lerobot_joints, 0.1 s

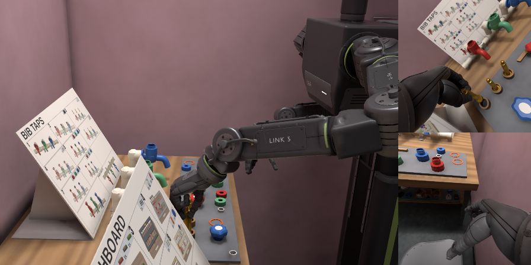R joints -54 2 10 136 24 -55 30, 207 -197 -24, -3 54 -84, 84 -44 -31, 81, tips 13 -10 103, 18 89 104, 3 90 105, -11 90 102, -24 88 86. L joints 69 72 -90 108 60 -38 29, 506 304 104, 0 0 -100, -94 33 0, 3, tips 13 -31 104, 20 -49 105, 5 -46 105, -9 -36 48, -18 -34 43. Torso joints 758. Camera 573 1100 570, -11 -94 -33, -99 10 3
{"right_j1.pos": -53.9, "right_j2.pos": 2.3, "right_j3.pos": 10.0, "right_j4.pos": 136.1, "right_j5.pos": 24.1, "right_j6.pos": -55.2, "right_j7.pos": 30.4, "right_grip.pos": 100, "right_thumb_x.pos": 12.6, "right_thumb_y.pos": -10.4, "right_thumb_z.pos": 103.3, "right_index_x.pos": 17.7, "right_index_y.pos": 89.0, "right_index_z.pos": 104.3, "right_middle_x.pos": 3.3, "right_middle_y.pos": 89.6, "right_middle_z.pos": 105.3, "right_ring_x.pos": -10.5, "right_ring_y.pos": 89.9, "right_ring_z.pos": 102.2, "right_little_x.pos": -23.7, "right_little_y.pos": 87.8, "right_little_z.pos": 85.8, "left_j1.pos": 68.7, "left_j2.pos": 72.5, "left_j3.pos": -90.1, "left_j4.pos": 108.2, "left_j5.pos": 59.5, "left_j6.pos": -38.4, "left_j7.pos": 28.7, "left_grip.pos": 4, "left_thumb_x.pos": 12.6, "left_thumb_y.pos": -31.5, "left_thumb_z.pos": 104.4, "left_index_x.pos": 19.8, "left_index_y.pos": -49.0, "left_index_z.pos": 105.2, "left_middle_x.pos": 5.3, "left_middle_y.pos": -45.8, "left_middle_z.pos": 105.5, "left_ring_x.pos": -8.7, "left_ring_y.pos": -35.6, "left_ring_z.pos": 47.5, "left_little_x.pos": -18.1, "left_little_y.pos": -34.5, "left_little_z.pos": 43.2, "t1.pos": 757.5}

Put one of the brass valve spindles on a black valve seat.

{"right_j1.pos": -53.9, "right_j2.pos": 2.3, "right_j3.pos": 10.0, "right_j4.pos": 136.1, "right_j5.pos": 24.1, "right_j6.pos": -55.2, "right_j7.pos": 30.4, "right_grip.pos": 100, "right_thumb_x.pos": 12.5, "right_thumb_y.pos": -10.3, "right_thumb_z.pos": 103.3, "right_index_x.pos": 17.8, "right_index_y.pos": 89.0, "right_index_z.pos": 104.3, "right_middle_x.pos": 3.3, "right_middle_y.pos": 89.6, "right_middle_z.pos": 105.3, "right_ring_x.pos": -10.6, "right_ring_y.pos": 89.9, "right_ring_z.pos": 102.2, "right_little_x.pos": -23.7, "right_little_y.pos": 87.8, "right_little_z.pos": 85.8, "left_j1.pos": 71.3, "left_j2.pos": 67.0, "left_j3.pos": -87.4, "left_j4.pos": 108.4, "left_j5.pos": 56.1, "left_j6.pos": -46.6, "left_j7.pos": 38.0, "left_grip.pos": 1, "left_thumb_x.pos": 12.8, "left_thumb_y.pos": -42.7, "left_thumb_z.pos": 100.6, "left_index_x.pos": 18.7, "left_index_y.pos": -42.6, "left_index_z.pos": 102.8, "left_middle_x.pos": 5.0, "left_middle_y.pos": -40.7, "left_middle_z.pos": 103.2, "left_ring_x.pos": -8.9, "left_ring_y.pos": -35.8, "left_ring_z.pos": 47.3, "left_little_x.pos": -17.7, "left_little_y.pos": -34.5, "left_little_z.pos": 43.1, "t1.pos": 757.6}
